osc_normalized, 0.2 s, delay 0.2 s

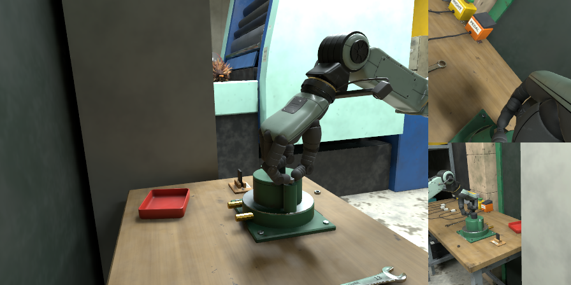R 690 154 916, 3 -11 -99, 96 30 0, 0, tips 22 42 129, 24 69 130, 8 53 78, -13 50 70. Camera 896 643 1110, -14 -97 -21, -99 15 -5

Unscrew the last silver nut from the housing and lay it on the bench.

[0.001, 0.005, -0.006, 0.003, 0.007, 0.403, 1.00, 0.000, 0.000, 0.000, 0.000, 0.000, 0.000, 0.000, 0.000, 0.000, 0.000, 0.000, 0.000]
